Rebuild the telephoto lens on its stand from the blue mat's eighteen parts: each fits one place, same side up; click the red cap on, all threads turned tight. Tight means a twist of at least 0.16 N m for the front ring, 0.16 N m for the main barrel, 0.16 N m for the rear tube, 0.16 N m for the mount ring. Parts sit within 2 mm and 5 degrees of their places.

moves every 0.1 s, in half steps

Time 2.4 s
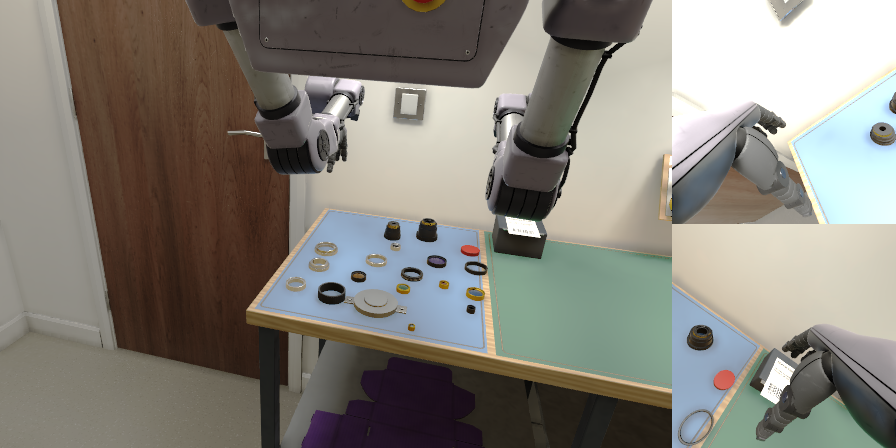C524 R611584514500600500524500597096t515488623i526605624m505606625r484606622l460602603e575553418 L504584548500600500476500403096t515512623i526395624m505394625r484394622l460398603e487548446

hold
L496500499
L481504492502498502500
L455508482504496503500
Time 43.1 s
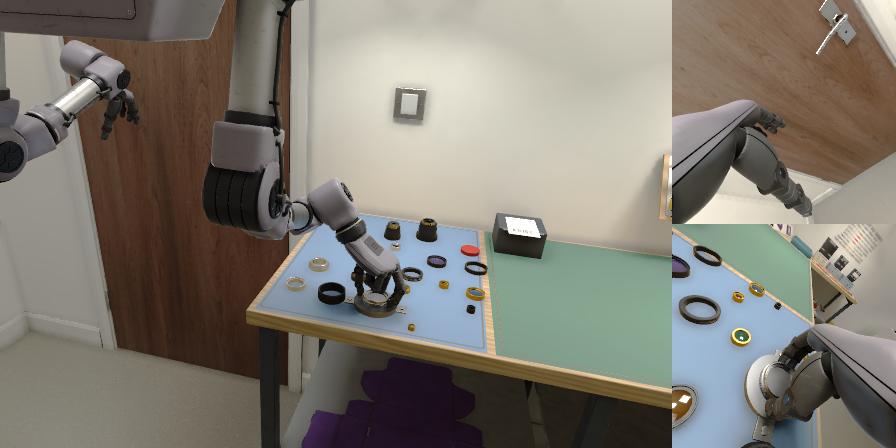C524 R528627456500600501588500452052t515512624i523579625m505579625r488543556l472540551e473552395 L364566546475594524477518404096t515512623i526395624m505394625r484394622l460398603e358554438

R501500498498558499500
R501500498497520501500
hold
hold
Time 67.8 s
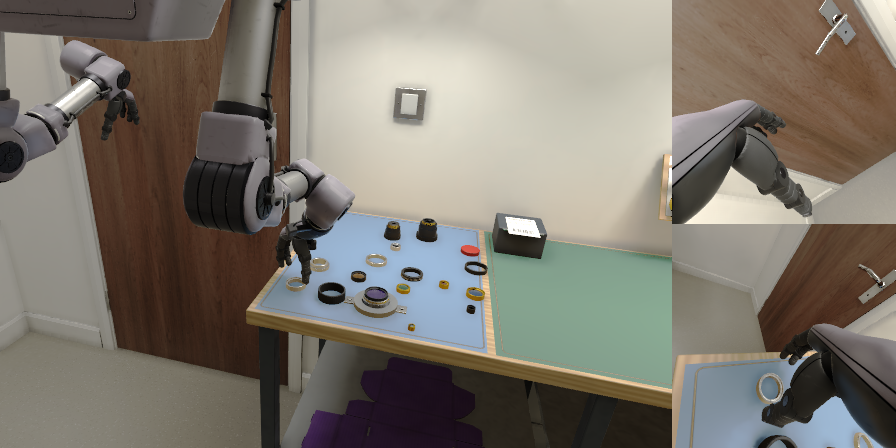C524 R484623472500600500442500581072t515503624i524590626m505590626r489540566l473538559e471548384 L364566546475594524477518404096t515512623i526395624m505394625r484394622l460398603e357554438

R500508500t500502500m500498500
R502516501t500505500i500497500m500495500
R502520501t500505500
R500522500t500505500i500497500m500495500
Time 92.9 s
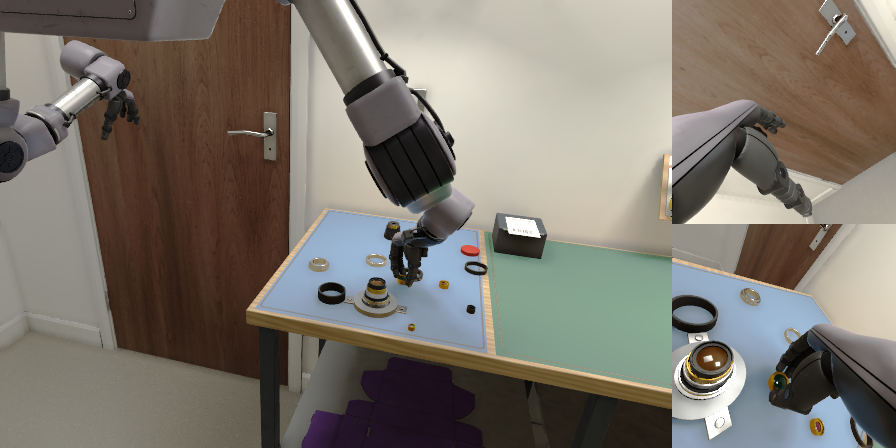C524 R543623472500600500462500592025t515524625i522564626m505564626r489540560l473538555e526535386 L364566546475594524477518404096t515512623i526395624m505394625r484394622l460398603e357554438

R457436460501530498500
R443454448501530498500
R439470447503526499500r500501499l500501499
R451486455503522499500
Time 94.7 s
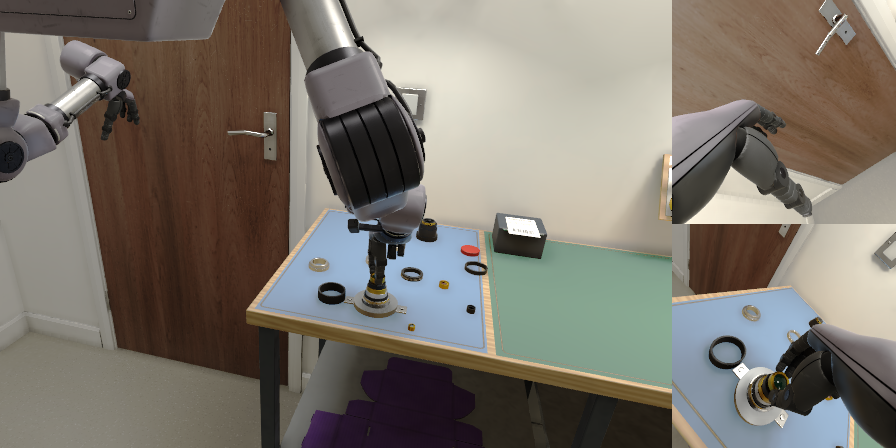C524 R527615457500600501498499600025t515524624i522564626m505563626r488542558l472539552e510529363 L364566546475594524477518404096t515512623i526395624m505394625r484394622l460398603e357554438

R500506500500530500500
R500504500500528500500
R500504500501518498500
hold
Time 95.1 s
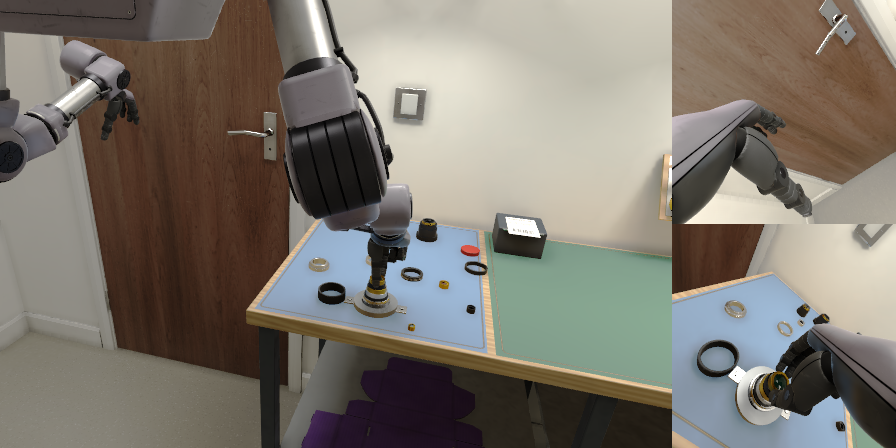C524 R527616457500600501518499598025t515523624i522564626m505563625r488542558l472539552e502532363 L364566546475594524477518404096t515512623i526395624m505394625r484394622l460398603e357554438

hold
hold
Rt500504499i500498499m500498499
R501500498500502500500t500499500i500499500m500499500
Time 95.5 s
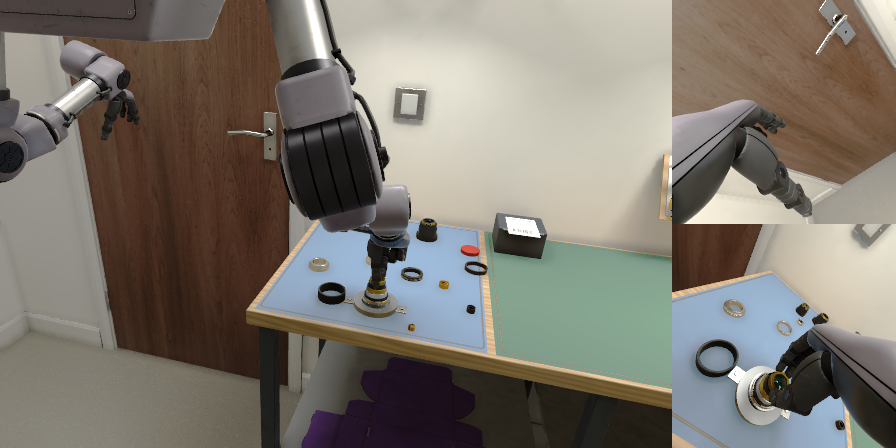C524 R528616457501600501518499598025t515523624i522564625m505563625r488542558l472539552e502532363 L364566546475594524477518404096t515512623i526395624m505394625r484394622l460398603e357554438

Ri500501500m500501500
R500500500
R500498500t500499500i500502500m500502500
R500496500
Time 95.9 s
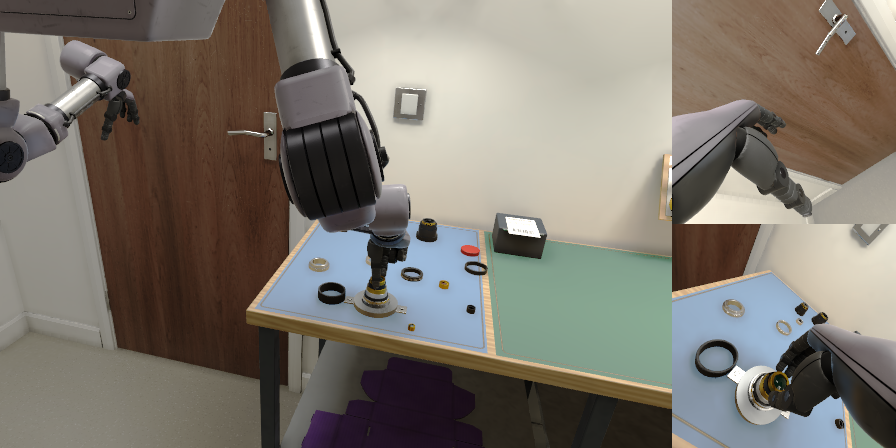C524 R528616457501600501519499598028t515522625i522565626m505565626r488542558l472539552e502532363 L364566546475594524477518404096t515512623i526395624m505394625r484394622l460398603e357554438

R500492500t500495500i500505500m500505500
R500486500t500493500i501510500m500510500r500499504l500499503
R500480500t500491500i501512500m500512500r500499505l500499505
R500476500t500491500i501512500m500512500r500499506
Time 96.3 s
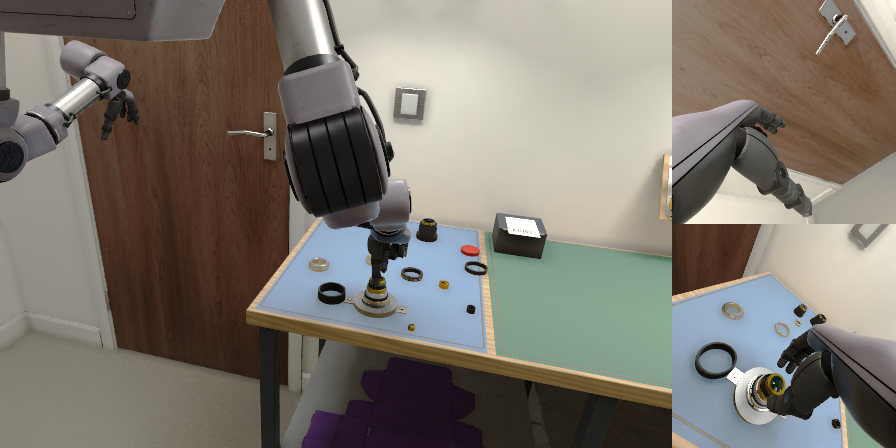C524 R528613457501600501519499598045t515515625i523575626m505575626r489541561l473538555e503530362 L364566546475594524477518404096t515512623i526395624m505394625r484394622l460398603e357554438

R500478500t500490500i501511500m500511500r500499504l500499504
R500482500t500491500i501510500m500510500
R500490500r500500502
R499496502t500498500r500500501
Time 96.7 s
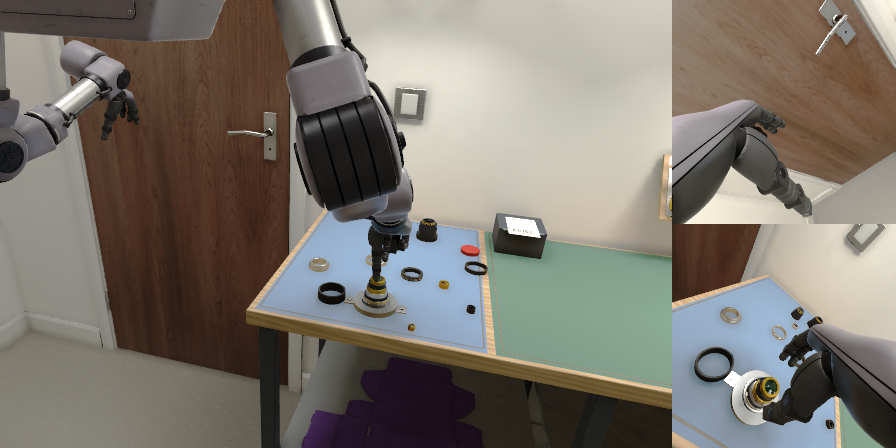C524 R528609457501600501519499598068t515504625i524587626m505587626r489540565l473538559e506528361 L364566546475594524477518404096t515512623i526395624m505394625r484394622l460398603e357554438

Rt500501500
hold
hold
R500492500
R500482500
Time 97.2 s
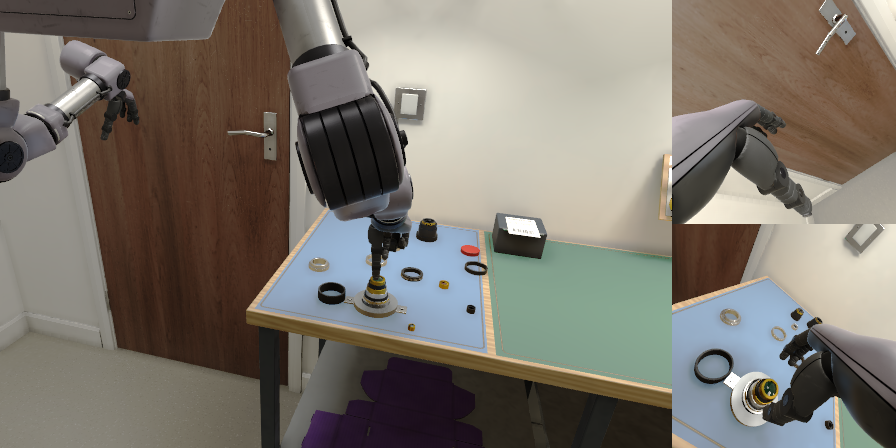C524 R527608457501600501519499598068t515505625i524588626m505588626r489540566l473537559e506527360 L364566546475594524477518404096t515512623i526395624m505394625r484394622l460398603e357554438

R501472498497500501500
R501466498
R502472501
R500486500
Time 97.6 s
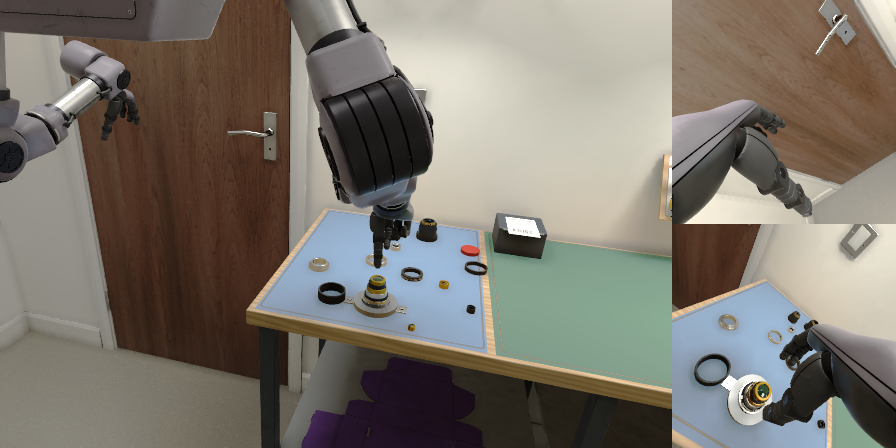C524 R528602457500600500519500598068t515505625i524588626m505588626r489540566l473537559e512523359 L364566546475594524477518404096t515512623i526395624m505394625r484394622l460398603e357554438

hold
R500498500
hold
hold
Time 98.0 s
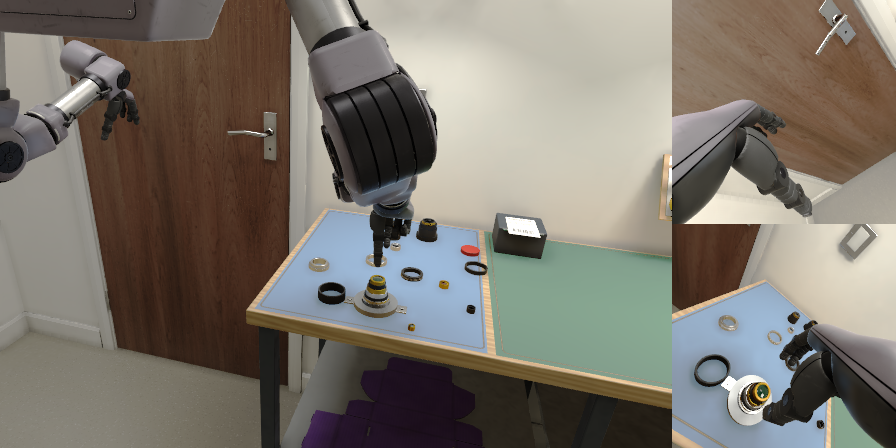C524 R528601457500600500519500598068t515505625i524588626m505588626r489540566l473537559e512522358 L364566546475594524477518404096t515512623i526395624m505394625r484394622l460398603e357554438

R500502500
R500510500e500510500 L500508500e500510500
R500522500e500522500 L500522500e500522500
R500526500e500526500 L500526500e500526500
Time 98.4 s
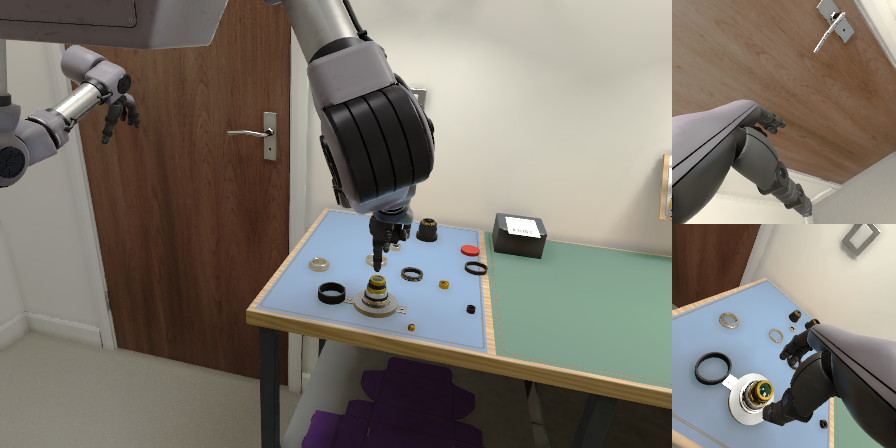C524 R528605457500600500519500598068t515505625i524588626m505588626r489540566l473537559e512525359 L364569546475594524477518404096t515512623i526395624m505394625r484394622l460398603e357556438

R500518500e500520500 L500518500e500520500
L500506500
hold
hold
hold
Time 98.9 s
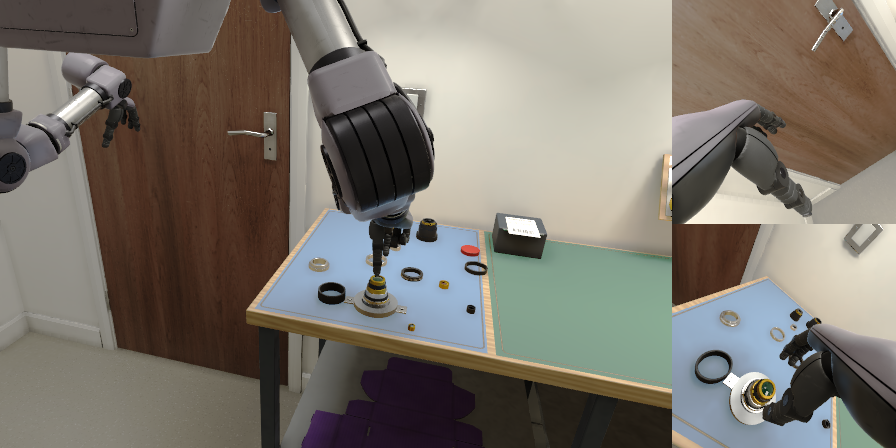C524 R528606457500600500519500598068t515505625i524588626m505588626r489540566l473537559e512527358 L364571546475594524477518404096t515512623i526395624m505394625r484394622l460398603e357558438

R505502510t500498500i500503500m500503500
R510502523500502500500t500497500i500504500m500504500
R520502544500506500500
R529504563500508500500
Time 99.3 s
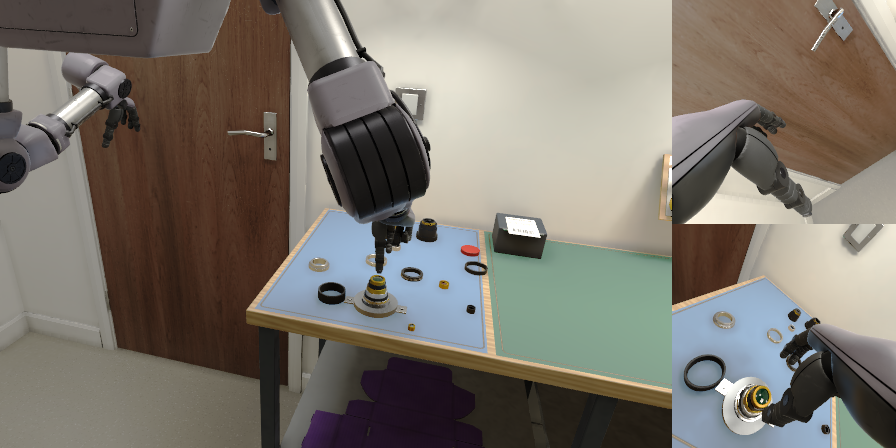C524 R530607462500600500521500598074t515502625i525592626m505591626r489540566l473537559e512531362 L364571546475594524477518404096t515512623i526395624m505394625r484394622l460398603e358558438

R541506584500510500500
R546506597500514500500
R549506607500516500500
R550506609500514500500
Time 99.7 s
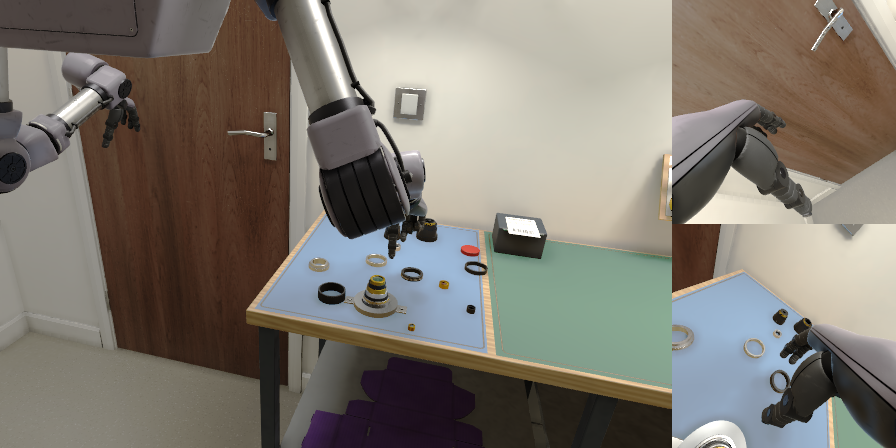C524 R540608482499600500530500595075t515502625i525592626m505592626r489540566l473537559e512545382 L364571546475594524477518404096t515512623i526395624m505394625r484394622l460398603e358558438

R552506606501514498500
R552506606501514498500
R549506607501514498500
R552506610501516498500
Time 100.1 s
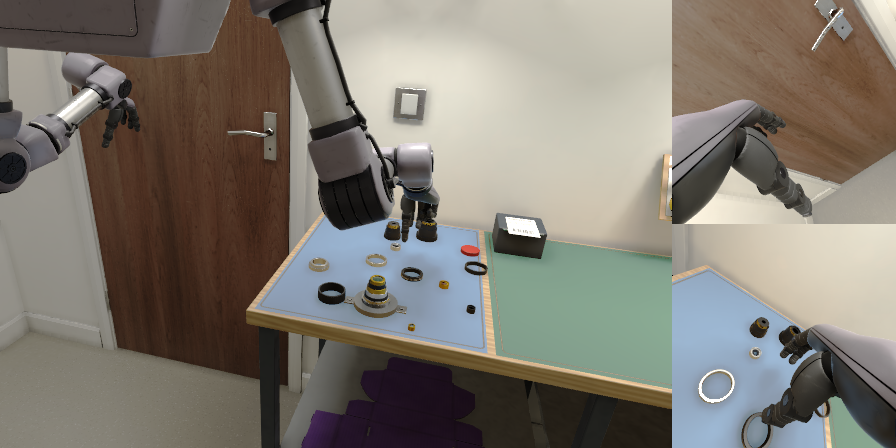C524 R551610506499600500540500592075t515502625i525592626m505592626r489540566l473537559e511554409 L364571546475594524477518404096t515512623i526395624m505394625r484394622l460398603e358558438

R553508608499516497500
R552506604499514497500
R550506605501514498500
R548508598501514498500
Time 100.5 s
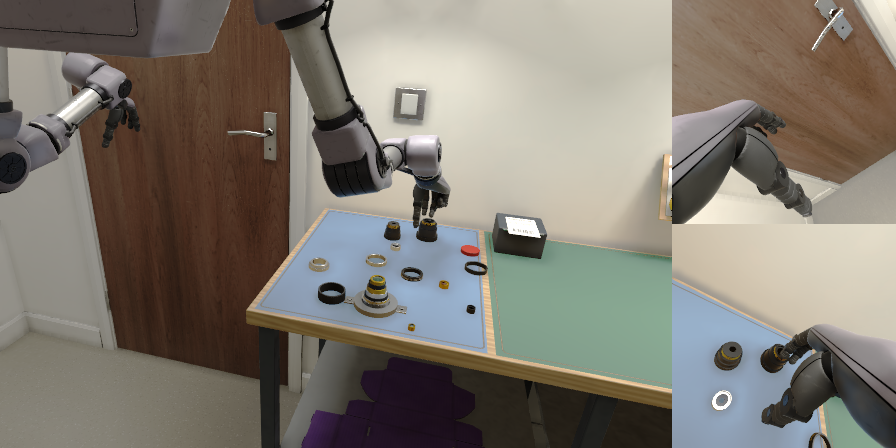C524 R563611529499600500550501587075t515502625i525592626m505592626r489540566l473537559e511552439 L364571546475594524477518404096t515512623i526395624m505394625r484394622l460398603e358558438

R538510579501512498500
R529510558501508496500
R519514535501506496500
R511516517
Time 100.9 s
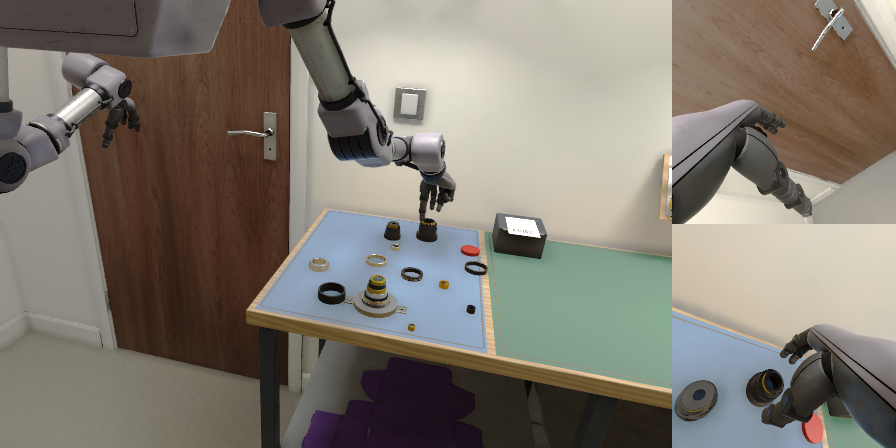C524 R570613543499600500556500583075t515502625i525592626m505592626r489540566l473537559e513543459 L364571546475594524477518404096t515512623i526395624m505394625r484394622l460398603e358558438

R505514504
R502508501
R500504500
hold
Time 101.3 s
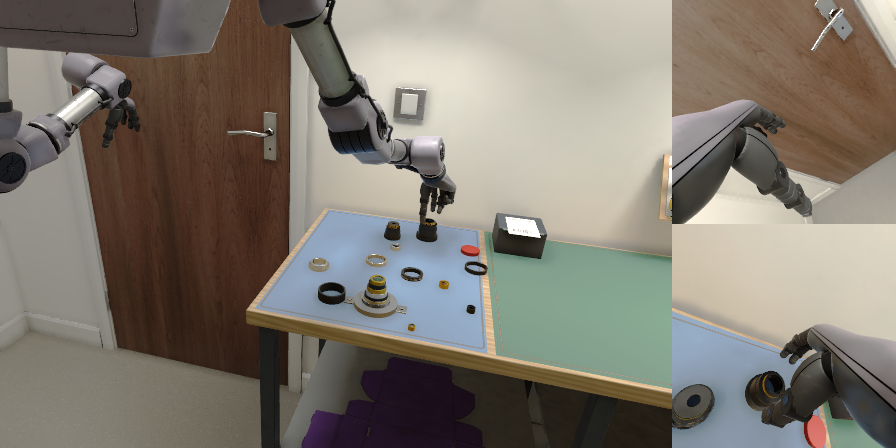C524 R570615544500600501556500583075t515502625i525592626m505592626r489540566l473538559e513542461 L364571546475594524477518404096t515512623i526395624m505394625r484394622l460398603e357558438

hold
hold
hold
R500508500t500502500i500498500m500497500
R500516500t500504500i500496500m500495500
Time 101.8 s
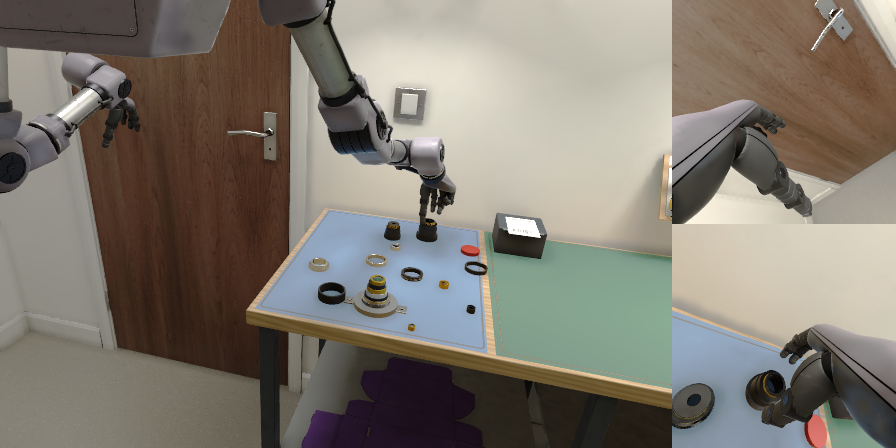C524 R570616544500600501556500583074t515502625i525592626m505591626r489540566l473538559e512541461 L364571546475594524477518404096t515512623i526395624m505394625r484394622l460398603e357558438

R500520500
R499522502t500503500i500496500m500495500
R500520500t500503500i500496500m500495500
R500516500t500503500i500496500m500495500
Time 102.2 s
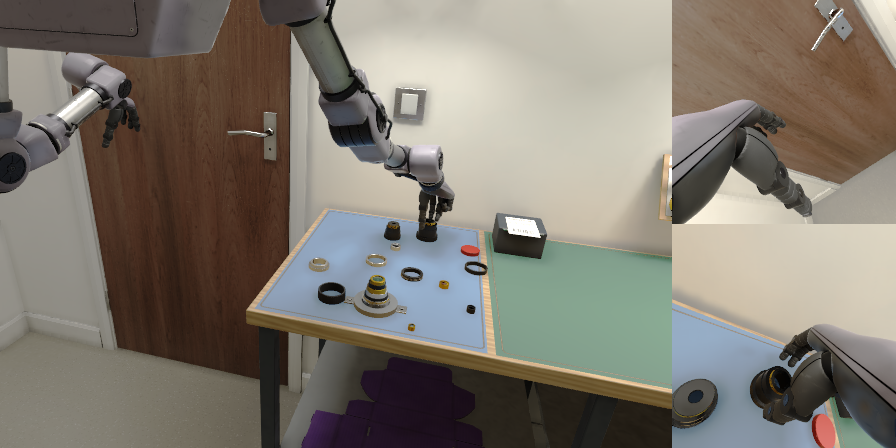C524 R570621544500600501556500583064t515506625i524586626m505585626r489540566l473538559e513539465 L364571546475594524477518404096t515512623i526395624m505394625r484394622l460398603e357558438

R500510500t500503500i500496500m500495500
R500506500t500504500i500496500m500495500
Ri500496500m500494500
Rt500504500i500495500m500494500
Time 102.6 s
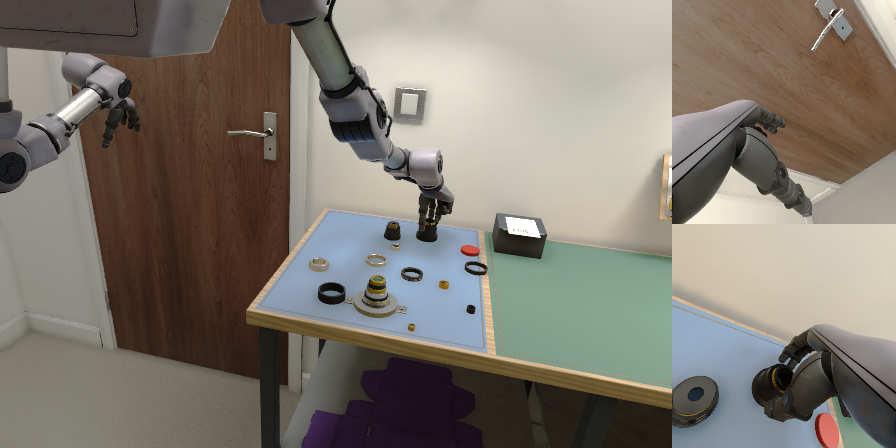C524 R570622544500600500556500583054t515510625i524581626m505578626r489540566l473538559e513537467 L364571546475594524477518404096t515512623i526395624m505394625r484394622l460398603e357558438

Rt500504500i500495500m500494500
Rt500504500i500495500m500494500
Rt500504500i499494500m500497500
Rt500504500i499494500m500500499
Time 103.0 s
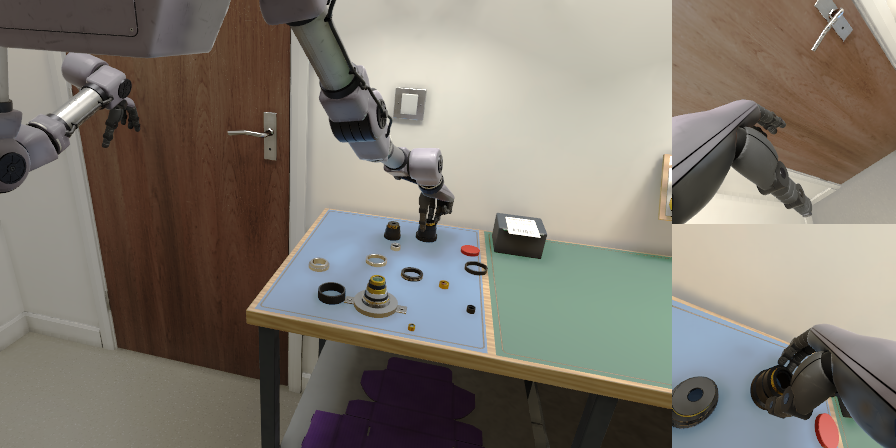C524 R570622544500600501556500583044t515514625i523575626m505572626r489540566l473537559e513537467 L364571546475594524477518404096t515512623i526395624m505394625r484394622l460398603e357558438

Rt500500499i499494500
Rt500499500i499494500
R500498500t500506499i500497499m500497499
R500492500t501514499i500496499m500494499r500500498l500500498
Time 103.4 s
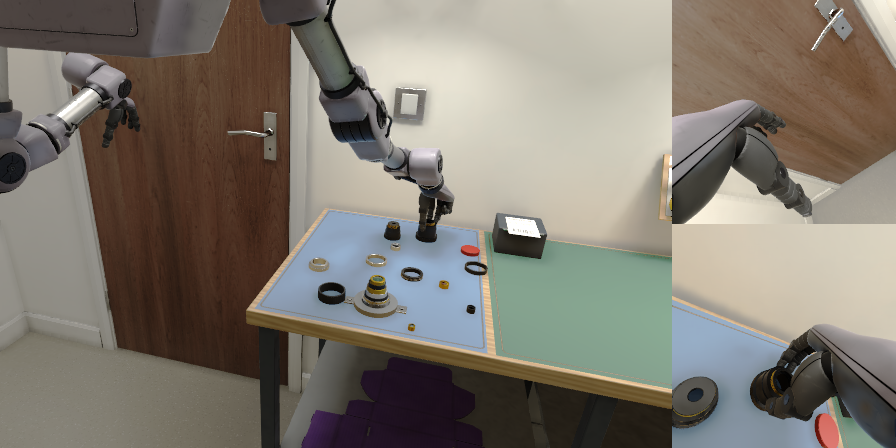C524 R570622544500600501556500583043t515513624i523570626m505572625r489540566l473538559e513538467 L364571546475594524477518404096t515512623i526395624m505394625r484394622l460398603e357558438

R499482497t502520497i500494498m500492498r500500497
R494474483i499492498r500500497l500500497
R483468461i499490498m500491498r500500497
R471472437t501517497r500500497l500500498
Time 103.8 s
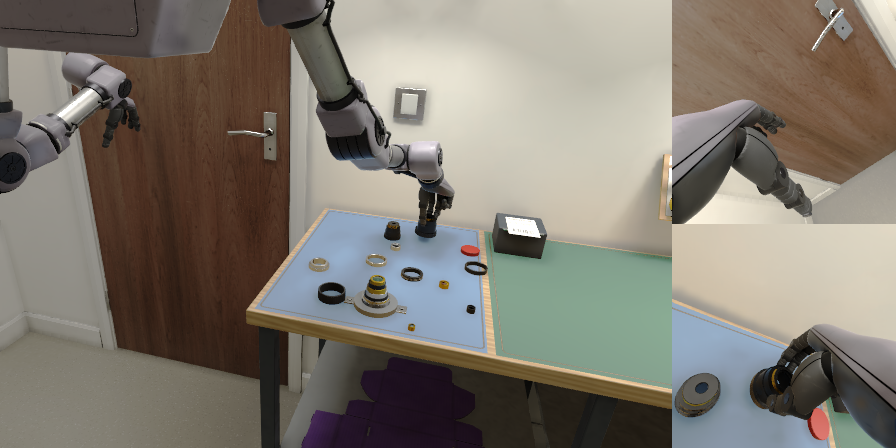C524 R568617540500600501556499583040t515517624i523571626m505572625r489540562l473538556e511545455 L364571546475594524477518404096t515512623i526395624m505394625r484394622l460398603e357558438

R461476418r500500497l500500498
R454478403
R451478393i499491498r500501497l500501498
R448478390497500501500
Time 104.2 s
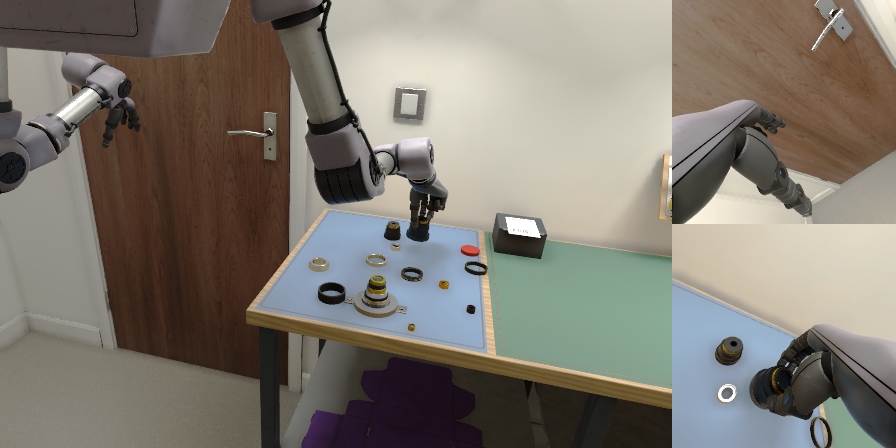C524 R558611520501600501556499583040t515517624i523571626m505571625r489540559l473538554e508555427 L364571546475594523477518404096t515512623i526395624m505394625r484394622l460398603e357558438

R447478392
R448476390m500491497r500501498l500501498
R449478388
R450478391
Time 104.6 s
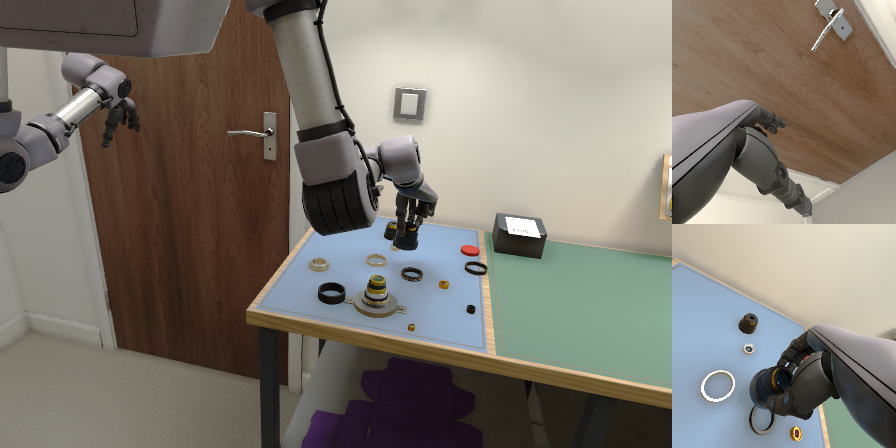C524 R547606496501600500556500583040t515517624i523571626m505571625r488542556l472539552e505554399 L364571546475594523477518404096t515512623i526395624m505394625r484394622l460398603e357558438

R449478393
R449478393
R450480395500500500500
R457482406
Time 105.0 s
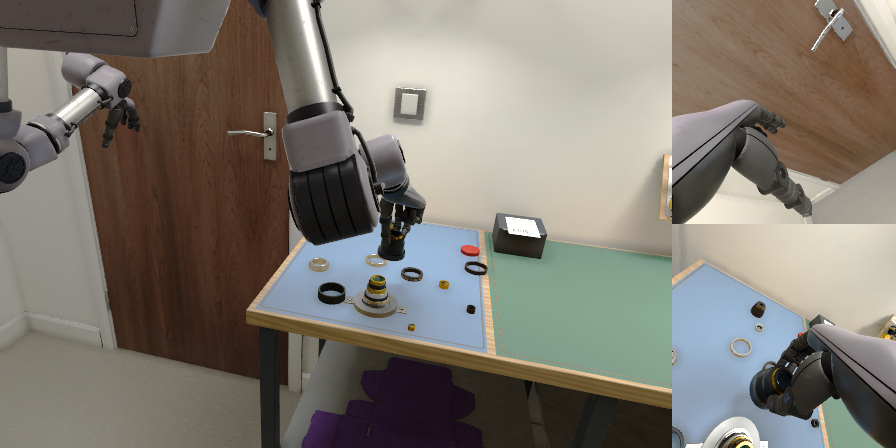C524 R535601472501600500556499583040t515517624i523571626m505571625r488542556l472539551e502543373 L364571546475594523477518404096t515512623i526395624m505394625r484394622l460398603e357558438

R462486419
R472494438
R479502455
R488510476
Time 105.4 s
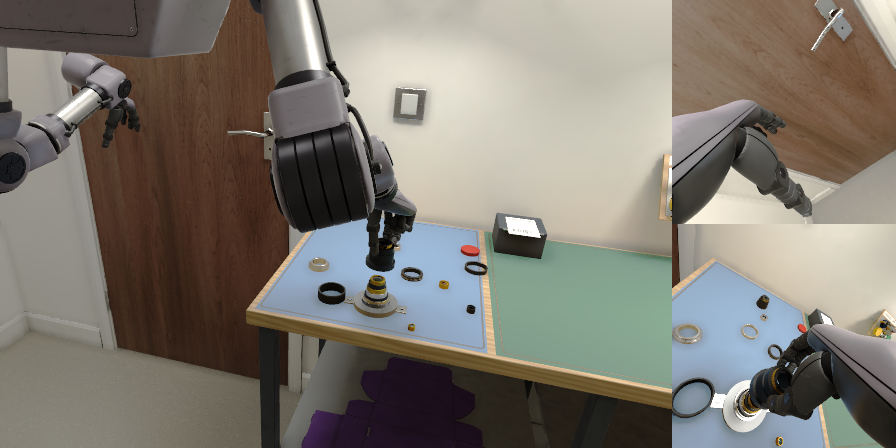C524 R528599458501600500556499583040t515517624i523571626m505571625r488542556l472539551e499533359 L364571546475594524477518404096t515512623i526395624m505394625r484394622l460398603e357558438

R495514492
R501512498
hold
R500502500
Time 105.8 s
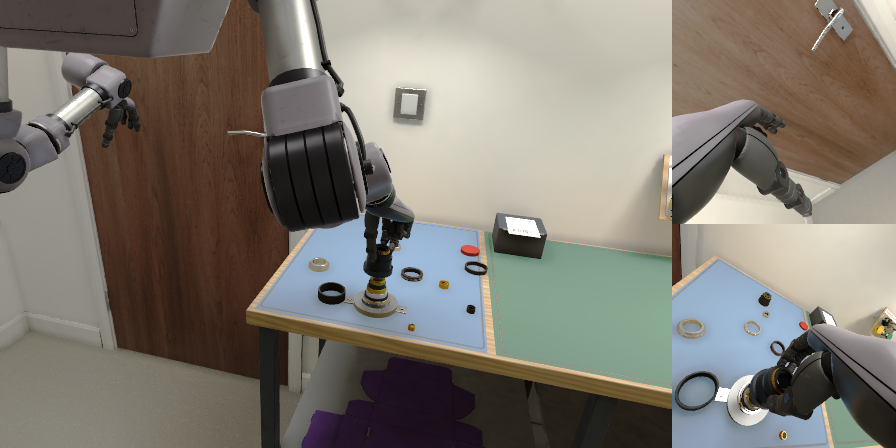C524 R528601457501600500556500583040t515517624i523571626m505571625r488542556l472539551e498533359 L364571546475594524477518404096t515512623i526395624m505394625r484394622l460398603e357558438

hold
R500500500
hold
hold
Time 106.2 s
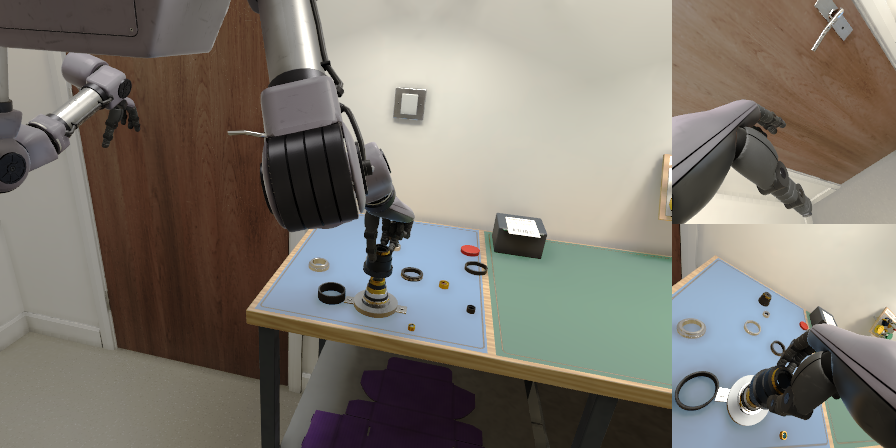C524 R528601457501600500556500583040t515517624i523571626m505571625r488542556l472539551e498534359 L364571546475594524477518404096t515512623i526395624m505394625r484394622l460398603e357558438

hold
R499502502497500492500
R499504502494500487500
R497512501
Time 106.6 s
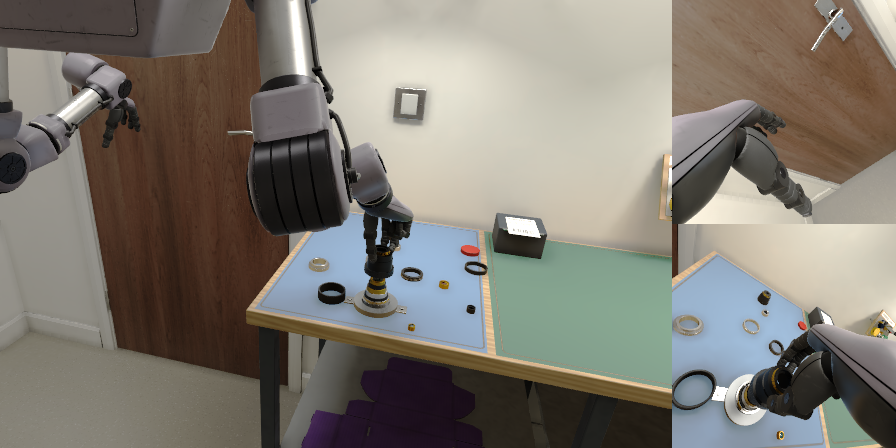C524 R528602457506600498556499583040t515517624i523571626m505571625r488542556l472539551e493536360 L364571546475594524477518404096t515512623i526395624m505394625r484394622l460398603e358558438

R500522500
R502532501
R499538502
R500538500
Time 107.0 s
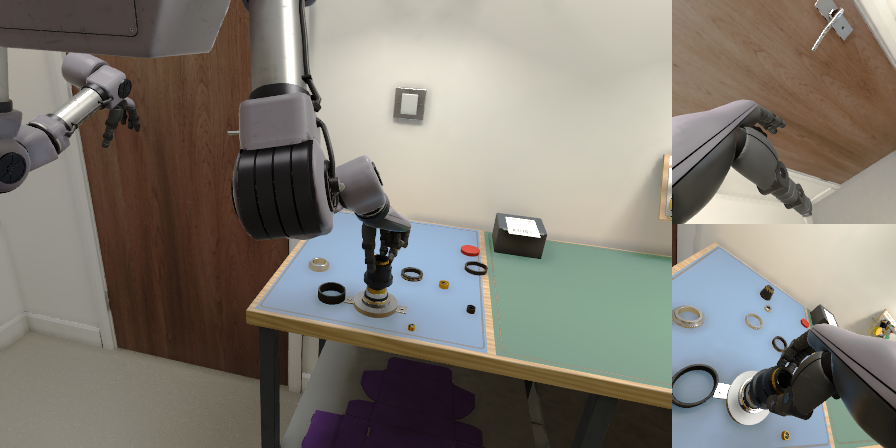C524 R528609457506600497556499583040t515517624i523571626m505571625r488542556l472539551e490539363 L364571546475594524477518404096t515512623i526395624m505394625r484394622l460398603e358558438

R500532500
R500526500
R498520499
R500514500t503517497m500490497r500501500l500501499
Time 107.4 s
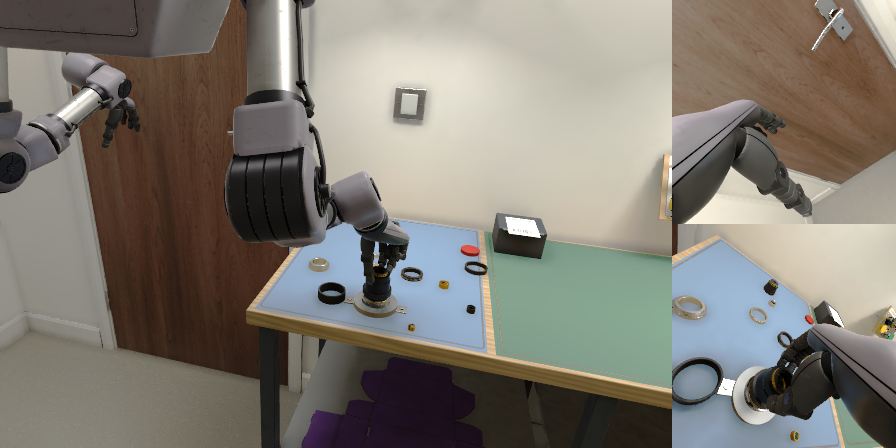C524 R528615457506600497556499583040t515517624i523571626m505571625r488542556l472539551e487541365 L364571546475594524477518404096t515512623i526395624m505394625r484394622l460398603e358558438

R500508500
R501506498
R500506500
hold
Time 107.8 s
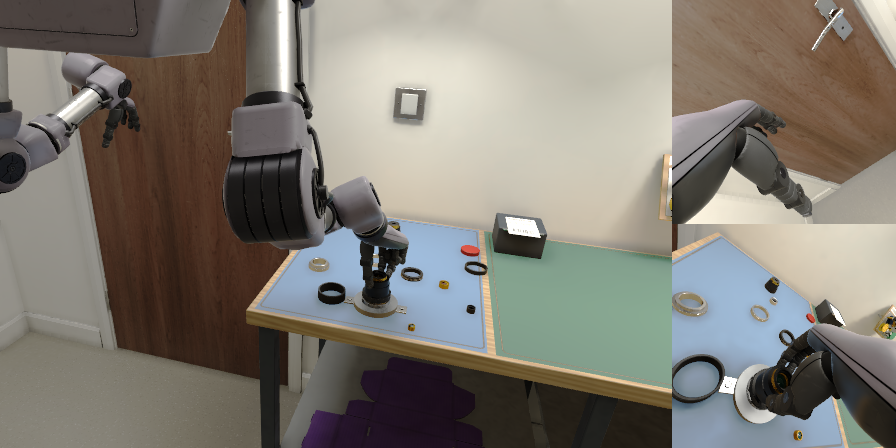C524 R528616457506600497556499583040t516516624i523571626m505571625r488543556l472540550e487541365 L364571546475594524477518404096t515512623i526395624m505394625r484394622l460398603e357558438

Rt500517497
hold
hold
R502502501500542500500
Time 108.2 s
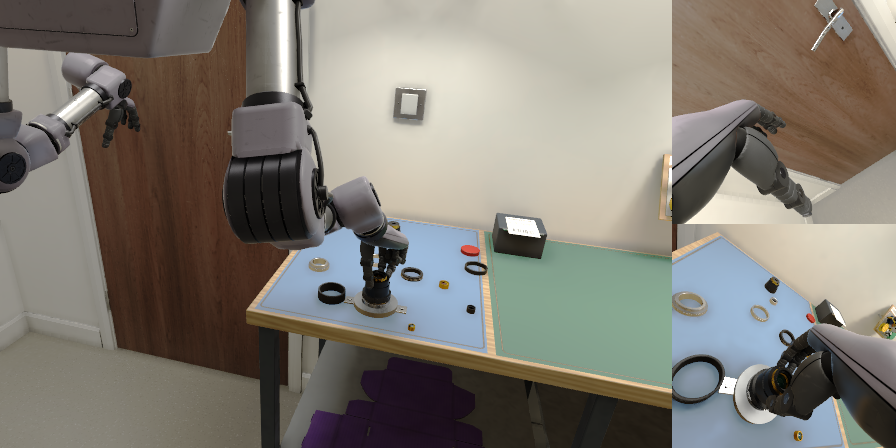C524 R528616457506600497556499583040t515516624i523571625m505571625r488543556l472540550e487541365 L364571546475594524477518404096t515512623i526395624m505394625r484394622l460398603e357558438

R503502499500586500500
R502502501498602499500
R503500499498606499500
R501500498499604497500
